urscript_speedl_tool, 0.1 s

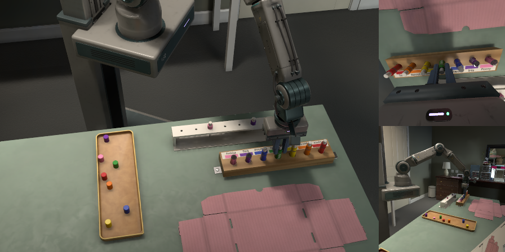R 261 1022 794, 1 100 0, -99 1 -15, 15. Base. Camera 1091, 0 76 65, 100 0 0

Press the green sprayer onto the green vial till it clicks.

speedl(in_tool([0.000, 0.000, 0.000, 0.00, 0.00, 0.00]), a=5)
rq_move(255)
set_base([0.000, 0.000, 0.00])
